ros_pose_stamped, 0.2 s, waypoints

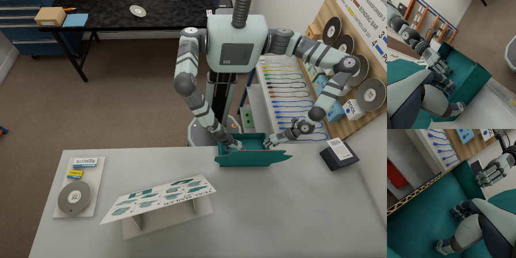R 467 20 874, 16 0 -99, 5 100 1, 61, tips 10 3 104, 16 78 105, 3 76 105, -11 77 102. L 455 204 930, 11 -4 -99, -1 100 -4, 28, tips 12 -19 104, 17 -60 105, 4 -59 105, -11 -60 102. Base. Camera 909 -198 1874, -50 0 -86, 0 100 0
right_pose: {position: {x: 0.4668, y: 0.0204, z: 0.8742}, orientation: {x: 0.027, y: 0.996, z: 0.002, w: 0.081}}
right_gripper: {position: 0.0614}
right_thumb: {thumb_x: 0.0105, thumb_y: 0.0031, thumb_z: 0.1040}
right_index: {index_x: 0.0160, index_y: 0.0780, index_z: 0.1045}
right_middle: {middle_x: 0.0029, middle_y: 0.0763, middle_z: 0.1054}
right_ring: {ring_x: -0.0105, ring_y: 0.0767, ring_z: 0.1021}
left_pose: {position: {x: 0.4553, y: 0.2042, z: 0.9299}, orientation: {x: -0.008, y: 0.998, z: -0.019, w: 0.056}}
left_gripper: {position: 0.0279}
left_thumb: {thumb_x: 0.0125, thumb_y: -0.0193, thumb_z: 0.1044}
left_index: {index_x: 0.0173, index_y: -0.0603, index_z: 0.1051}
left_middle: {middle_x: 0.0036, middle_y: -0.0594, middle_z: 0.1046}
left_ring: {ring_x: -0.0109, ring_y: -0.0595, ring_z: 0.1017}
base: {forward: 0.0000, left: 0.0000, turn_left: 0.000}

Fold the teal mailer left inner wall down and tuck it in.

right_pose: {position: {x: 0.4650, y: 0.0160, z: 0.8623}, orientation: {x: 0.025, y: 0.997, z: -0.004, w: 0.076}}
right_gripper: {position: 0.0601}
right_thumb: {thumb_x: 0.0128, thumb_y: 0.0037, thumb_z: 0.1046}
right_index: {index_x: 0.0176, index_y: 0.0755, index_z: 0.1053}
right_middle: {middle_x: 0.0029, middle_y: 0.0765, middle_z: 0.1054}
right_ring: {ring_x: -0.0105, ring_y: 0.0769, ring_z: 0.1021}
left_pose: {position: {x: 0.4557, y: 0.2061, z: 0.9181}, orientation: {x: -0.010, y: 0.998, z: -0.015, w: 0.053}}
left_gripper: {position: 0.0271}
left_thumb: {thumb_x: 0.0124, thumb_y: -0.0198, thumb_z: 0.1045}
left_index: {index_x: 0.0173, index_y: -0.0590, index_z: 0.1050}
left_middle: {middle_x: 0.0036, middle_y: -0.0600, middle_z: 0.1058}
base: {forward: 0.0000, left: -0.0001, turn_left: 0.000}
